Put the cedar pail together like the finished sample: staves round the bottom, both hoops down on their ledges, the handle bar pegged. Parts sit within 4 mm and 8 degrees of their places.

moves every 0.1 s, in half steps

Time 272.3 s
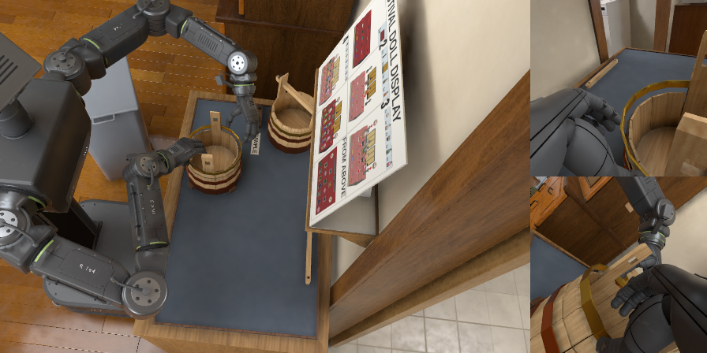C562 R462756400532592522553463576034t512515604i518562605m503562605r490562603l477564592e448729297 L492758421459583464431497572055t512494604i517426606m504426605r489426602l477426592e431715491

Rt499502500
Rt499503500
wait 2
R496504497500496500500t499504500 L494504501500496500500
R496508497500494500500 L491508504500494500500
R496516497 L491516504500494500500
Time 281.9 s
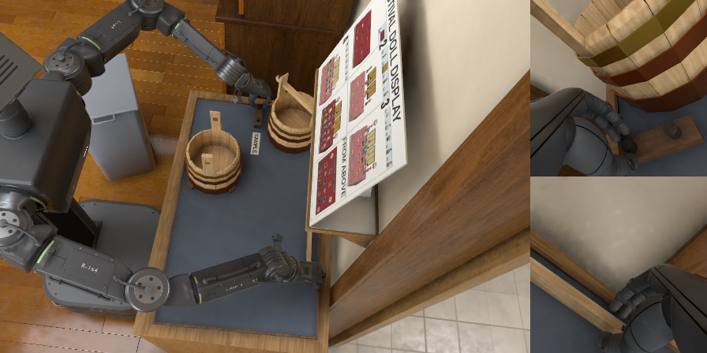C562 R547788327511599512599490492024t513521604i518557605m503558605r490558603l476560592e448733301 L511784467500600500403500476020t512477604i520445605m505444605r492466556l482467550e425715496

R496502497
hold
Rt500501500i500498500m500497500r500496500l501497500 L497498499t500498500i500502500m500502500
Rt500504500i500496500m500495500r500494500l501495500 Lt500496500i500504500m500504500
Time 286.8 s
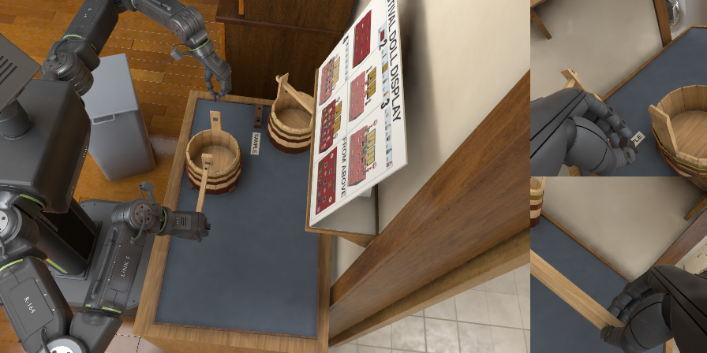C562 R471745344510598517599489500008t513527604i518548605m504546606r490546602l476543592e423708262 L478736440491596475406500533008t512471604i520450606m505451604r492465551l482467547e402708505

R505496506497496504500t501509498e510480511
R505496511497496504500e513476513
R502498513e513480513
R502498513e513480512
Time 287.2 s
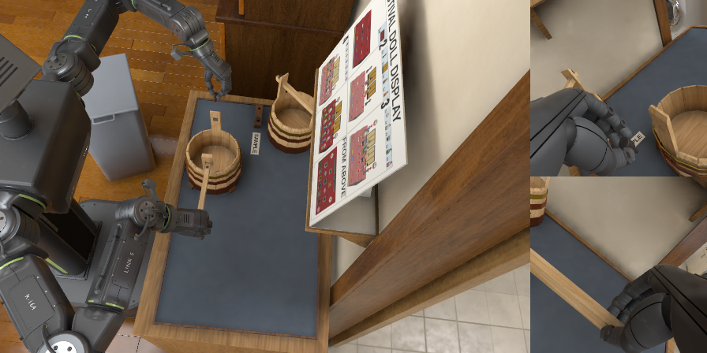C562 R472745346508598516600491503008t513527605i518548605m504546606r490546602l476543592e425705264 L478736440491596475406500533008t512471604i520450606m505451604r492465551l482467547e402709505

R499498512e512486510 Lt501497499i500503499m500501500
R499498512e512486510 L497498499
R498500510e510486511
hold
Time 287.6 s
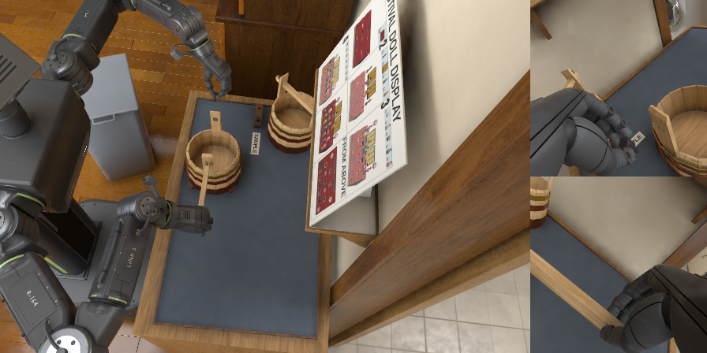C562 R472745348508598516600492503008t513527605i518548605m504546606r490546602l476543592e427702266 L478736440491596475406500533007t512471604i520451605m505451605r492465551l482467547e402708505

hold
hold
hold
R500498513501500502500e513488512
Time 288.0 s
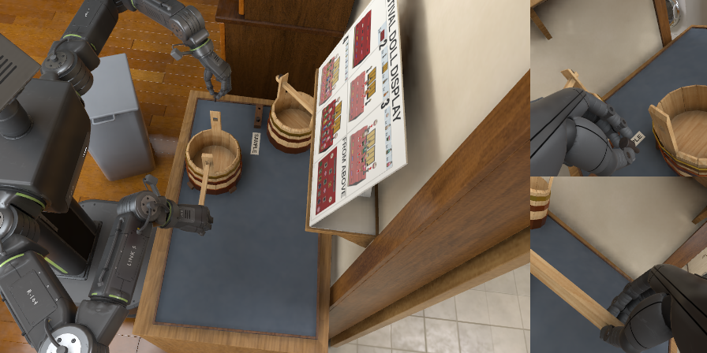C562 R472745348508598516600492503008t513527605i518548605m504546606r490546602l476543592e427702266 L478736440491596475406500533007t512471604i520451605m505451605r492465551l482467547e402708505

R502498530e525472528
R502498548e538460546
R503498559501498502500e542456553
R504498570e546446566
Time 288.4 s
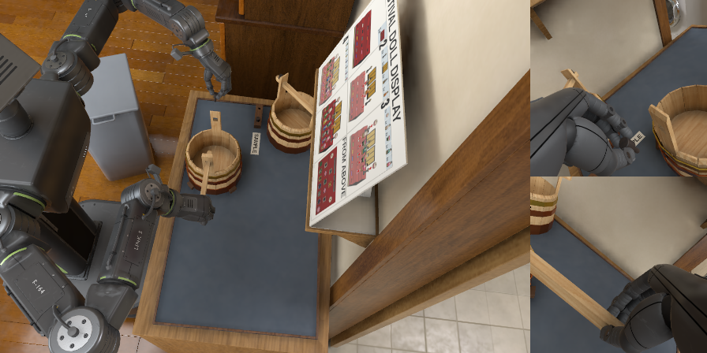C562 R473745356507598517600493503008t513527605i518548605m504546606r490546602l476543592e432696272 L478736440491597475406500533007t512471604i520451605m505451605r492465551l482467547e402708505

R503498577e546436580
R504498579e543430590
R502498580e536430594
R503498577e533450589
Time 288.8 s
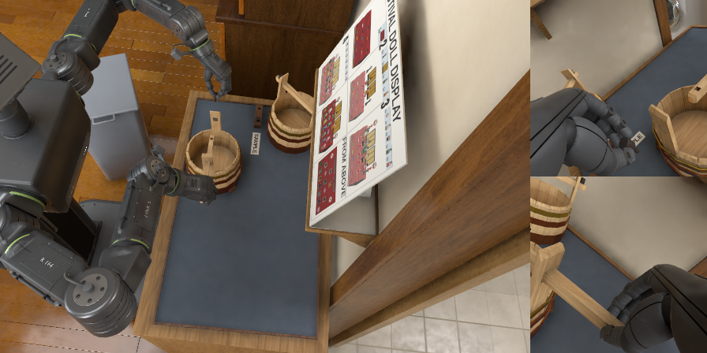C562 R474745369506598517600493503008t513527605i518548605m504546606r490546602l476543592e440685286 L478736440491597475406500533007t512471604i520451605m505451605r492465551l482467547e402708505

R503498572e530472579
R503498564e526486570
R501498551e517484556
R501498533e509486540
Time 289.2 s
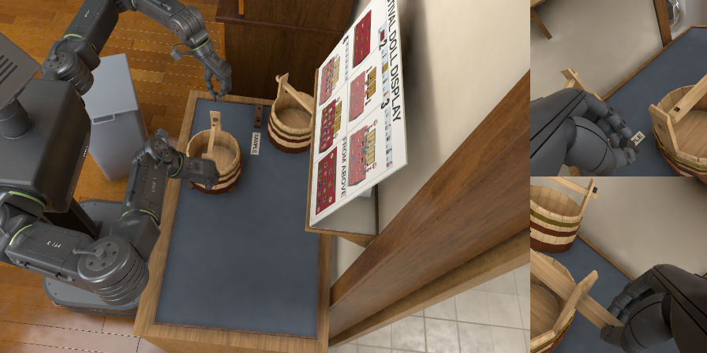C562 R475745380506598516600493503008t513527605i518548605m504546606r490546602l476543592e444681298 L478736440491596475406500533007t512471604i520451605m505451605r492465551l482467547e402708505

R499498516
hold
hold
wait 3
R498500496
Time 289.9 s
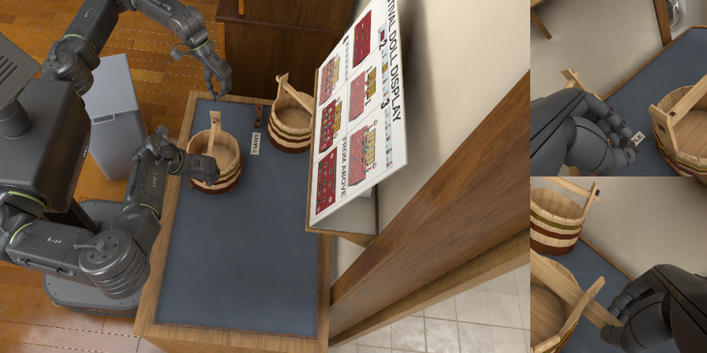C562 R475745381506598517600493503008t513527605i518548605m504546606r490546602l476543592e444680301 L478736440491596475406500533007t512471604i520451605m505451605r492465551l482467547e402708505

hold
hold
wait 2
R498498501
R498498505499502503500
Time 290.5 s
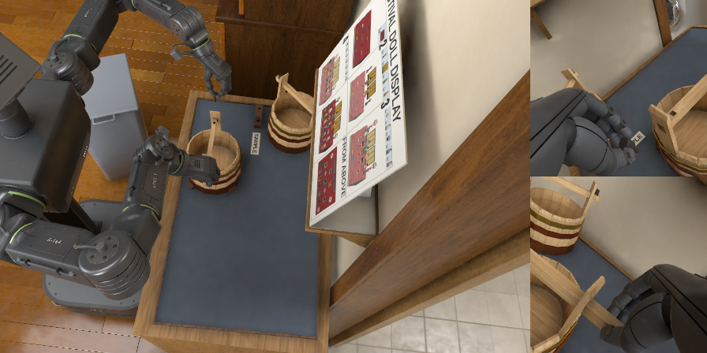C562 R475745381506598517600493503008t513527605i518548605m504546606r490546602l476543592e444680300 L478736440491596475406500533007t512471604i520451605m505451605r492465551l482467547e402708505

R497500508
R498500510
R499500512
R497498513
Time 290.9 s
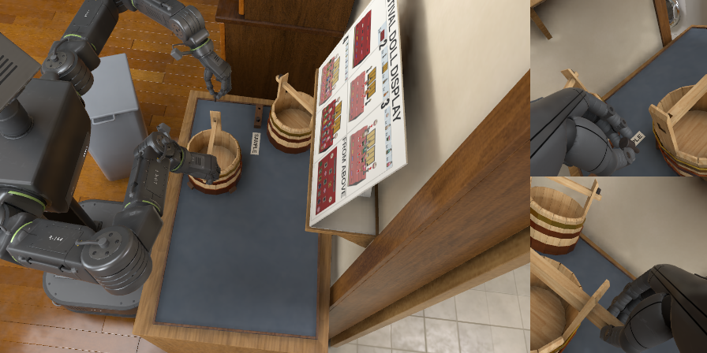C562 R475745383505599516600494503008t513527605i518548605m504546606r490546602l476543592e445680302 L478736440491596475406500533007t512471604i520451605m505451605r492465551l482467547e402708505

R498498510
R498498505
hold
hold
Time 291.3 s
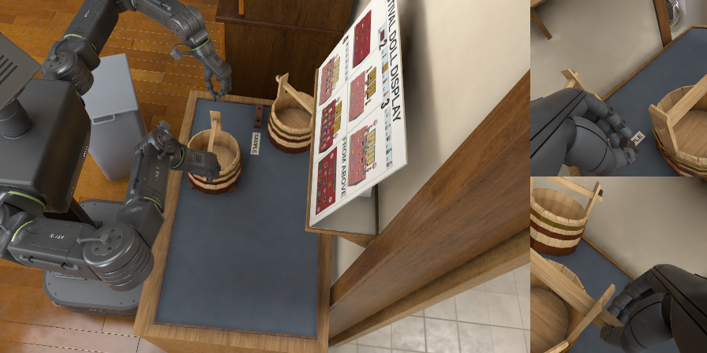C562 R475745384505599516600494503008t513527605i518548605m504546606r490546602l476543592e445680304 L478736440491596475406500533007t512471604i520451605m505451605r492465551l482467547e402708505

hold
Rt501505498i499498499m500498499
Rt501500500i500499500m500499500
Rt500499500i500501500m500501500r500501500l500501500
Rt500499500i500502500m500502500r500502500l500502500
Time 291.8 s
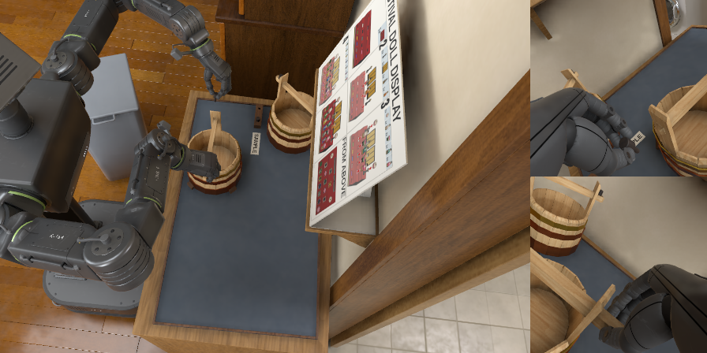C562 R475745384505599516600494503011t514525605i518549605m504547606r490546602l476543592e445680304 L478736440491596475406500533007t512471604i520451605m505451605r492465551l482467547e402708505

Rt500498500i500503500m500503500r500503500l500503500
Rt500497500i500503500m500503500r500504500l500504500
Ri500504500m500506500r500506500l500505500
Rt499500500m500506500r500506500l500507500
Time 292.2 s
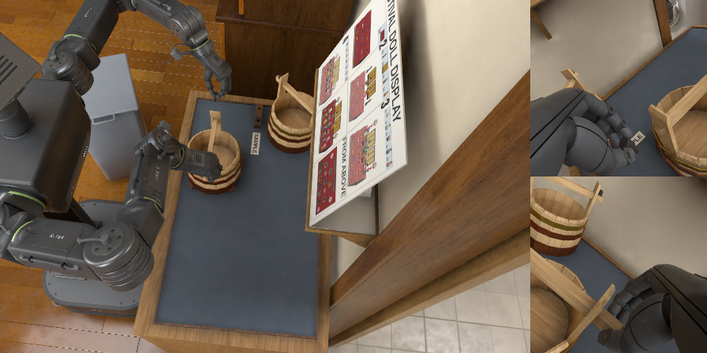C562 R475745384505599516600494503018t514522605i518553605m504552606r490552602l476548592e445680304 L478736440491596475406500533007t512471604i520451605m505451605r492465551l482467547e402708505

Rl500509500
Ri500501500l501506500
R496500488499502498500l500505500e496490500
R492500470496508497500l500502500e487472496
